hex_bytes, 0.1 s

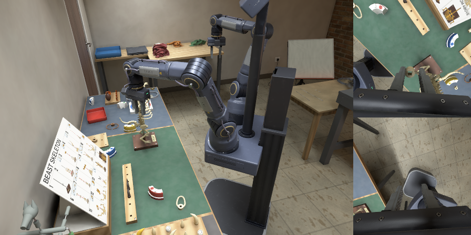R 239 454 1539, 0 100 1, 100 0 1, 40. L -200 543 981, 0 100 0, -87 0 49, 28. Base. Camera 849, -2 51 86, 100 5 0

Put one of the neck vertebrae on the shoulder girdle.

800800800800800800A217758786FA7FC7FE6D2FFF800800800
